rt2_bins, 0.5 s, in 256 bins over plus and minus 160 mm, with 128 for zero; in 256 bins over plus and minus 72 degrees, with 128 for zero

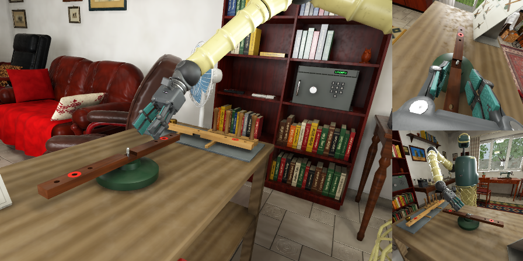R 822 270 906, 6 75 -66, 100 -7 1, 48. Base. Camera 349 792 1124, 49 -82 -30, -85 -53 7

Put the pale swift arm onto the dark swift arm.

0 121 73 129 128 128 92 146 128 128 128
